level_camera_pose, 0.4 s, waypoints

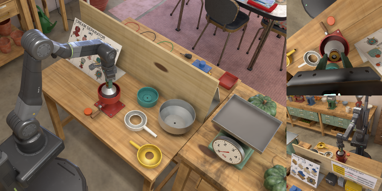R -124 1212 1107, 0 100 0, -38 0 92, 44. Base. Camera 1423, 4 76 64, 100 -6 0
R469803527500600500462500592044 B500500500

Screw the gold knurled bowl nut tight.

R469803527500600500404500528044
